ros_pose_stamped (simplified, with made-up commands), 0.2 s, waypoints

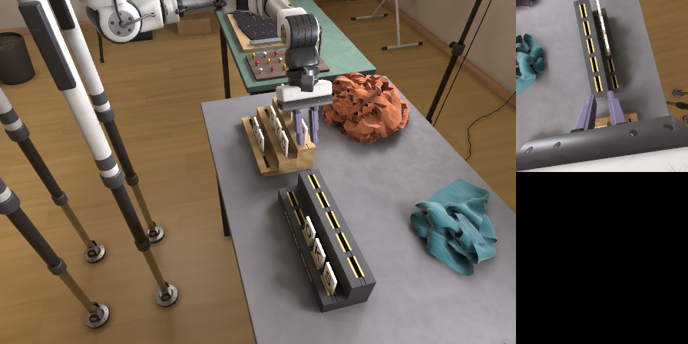R 580 -400 188, -4 -43 -90, -99 11 -1, 22. Base. Camera 270 -933 710, 24 65 -72, 94 -34 0
pose: {position: {x: 0.5796, y: -0.4003, z: 0.1884}, orientation: {x: 0.652, y: -0.726, z: 0.149, w: 0.162}}
gripper: {position: 0.0216}
base: {forward: 0.0000, left: 0.0000, turn_left: 0.000}

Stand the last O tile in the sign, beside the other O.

pose: {position: {x: 0.5976, y: -0.3489, z: 0.2004}, orientation: {x: 0.652, y: -0.725, z: 0.148, w: 0.166}}
base: {forward: -0.0002, left: -0.0001, turn_left: 0.000}
